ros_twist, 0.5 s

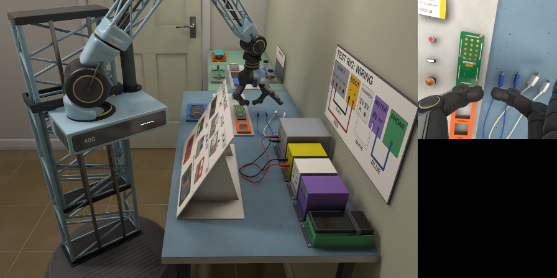R 142 670 62, -7 11 -99, 50 86 6, 11, tips 0 -18 158, 30 123 159, 0 16 160, -30 124 157. Base. Camera 1170 -339 683, -70 53 -49, 60 80 1

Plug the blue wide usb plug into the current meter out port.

twist: {linear: {x: 0.000, y: 0.000, z: -0.006}, angular: {x: -0.01, y: 0.00, z: -0.01}}
gripper: {position: 0.011}
thumb: {thumb_x: 0.000, thumb_y: 0.000, thumb_z: 0.000}
index: {index_x: 0.000, index_y: 0.000, index_z: 0.000}
middle: {middle_x: 0.000, middle_y: 0.000, middle_z: 0.000}
ring: {ring_x: 0.000, ring_y: 0.000, ring_z: 0.000}
cmd_vel: {linear: {x: 0.000, y: 0.000}, angular: {z: 0.000}}
